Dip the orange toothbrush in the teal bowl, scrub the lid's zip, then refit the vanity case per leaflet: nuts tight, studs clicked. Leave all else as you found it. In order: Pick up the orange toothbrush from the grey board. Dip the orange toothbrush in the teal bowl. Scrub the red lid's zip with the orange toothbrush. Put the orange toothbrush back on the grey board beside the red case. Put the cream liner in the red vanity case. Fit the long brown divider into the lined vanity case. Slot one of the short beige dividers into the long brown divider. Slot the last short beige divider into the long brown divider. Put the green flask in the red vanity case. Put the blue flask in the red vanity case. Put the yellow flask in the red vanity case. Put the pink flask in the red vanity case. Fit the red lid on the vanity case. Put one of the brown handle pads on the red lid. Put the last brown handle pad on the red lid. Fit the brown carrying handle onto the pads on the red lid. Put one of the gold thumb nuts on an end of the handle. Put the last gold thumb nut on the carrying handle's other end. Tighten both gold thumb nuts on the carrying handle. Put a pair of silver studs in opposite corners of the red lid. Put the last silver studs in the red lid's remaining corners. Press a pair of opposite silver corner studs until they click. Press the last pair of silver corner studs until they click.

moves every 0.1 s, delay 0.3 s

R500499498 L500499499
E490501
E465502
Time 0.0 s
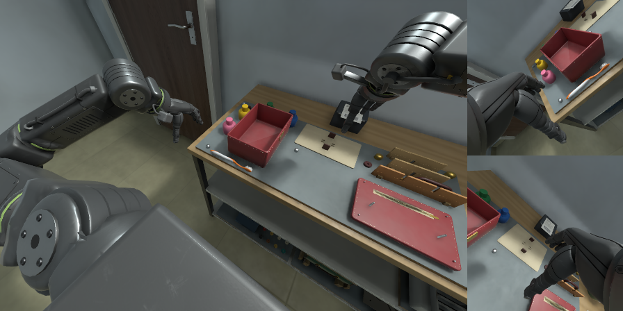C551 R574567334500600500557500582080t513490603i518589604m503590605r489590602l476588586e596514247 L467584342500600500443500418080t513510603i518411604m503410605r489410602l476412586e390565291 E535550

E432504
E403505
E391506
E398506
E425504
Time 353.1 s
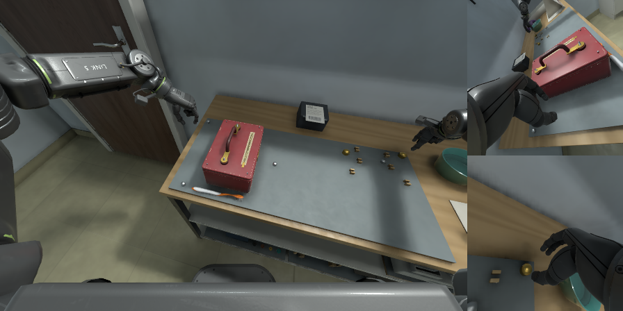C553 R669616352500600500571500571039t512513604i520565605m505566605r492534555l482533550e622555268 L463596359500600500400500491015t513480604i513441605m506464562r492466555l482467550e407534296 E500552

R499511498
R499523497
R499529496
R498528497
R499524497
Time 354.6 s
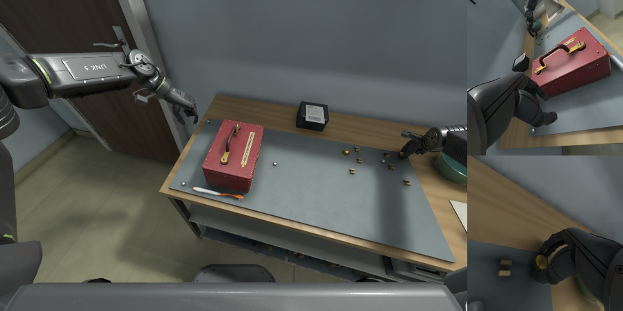C553 R669631351500600500571500571034t512516605i520562605m505562605r492534555l482533550e620561271 L463596359500600500400500491015t513480604i513441605m506464562r492466555l482467550e407534296 E500552

Rt500504500i500496500m500495500
Rt500504500i500496500m500495500
Rt500505500i500496500m500495500
Rt500499500i500496501m499500500
Ri500496501
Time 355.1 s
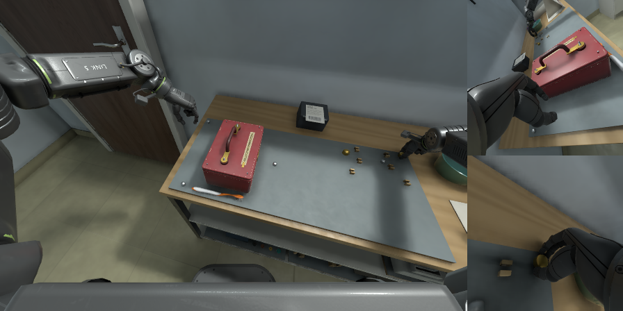C553 R669631351500600500571500571022t513522605i520557605m505555605r492534555l482533550e620561271 L463596359500600500400500491015t513480604i513441605m506464562r492466555l482467550e407534296 E500552

Rt500503499i499500500m500498499
Rt501510498i499498499m500495499r500500499l500500499
Rt501514497i499496498m500493498r500500497l500500498
Rl501500498
Ri499495498l501501498
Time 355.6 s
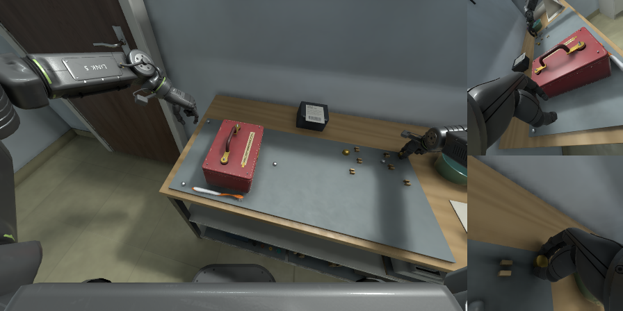C553 R669631351500600500571500571020t512521605i520554606m505554605r492534555l482533550e620561271 L463596359500600500400500491015t513480604i513441605m506464562r492466555l482467550e407534296 E500552

Rm500493497r500500498l501501498
Rr500500498
hold
Rt500512497i500495499r500500498l500500498
Rr500500498
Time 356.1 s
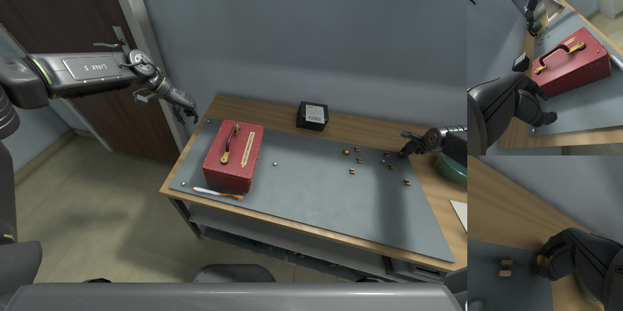C553 R669631351500600500571500571017t513523605i519553605m505554605r492534552l482534547e620561271 L463596359500600500400500491015t513480604i513441605m506464562r492466555l482467550e407534296 E500552

Rt500513496r500500498l500500498
R499498498m500493497r500501498l500500498
Rt500514496
Rm500492497l500501499
Ri499495498r500501499
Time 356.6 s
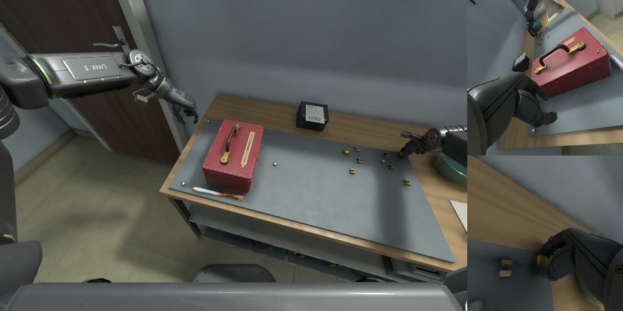C553 R669631351500600500571500571017t513524605i520553605m505554605r492534549l482534545e620561271 L463596359500600500400500491015t513480604i513441605m506464562r492466555l482467550e407534296 E500552

Rt501514496m500491497
hold
Rt501515496r500501499
Rm499491496
R499494499m499490496e499495503
